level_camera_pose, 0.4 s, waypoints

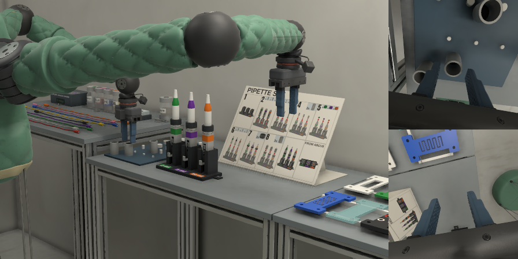R 259 318 1777, 0 100 0, -71 0 -70, 46. L -243 520 2327, 0 100 0, 64 0 -77, 42. Camera 591, 0 20 98, 100 0 0
R565579694500600500429500430046 L439630832500600500564500423042

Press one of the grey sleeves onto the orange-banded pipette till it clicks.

L439636832500600500564500423042
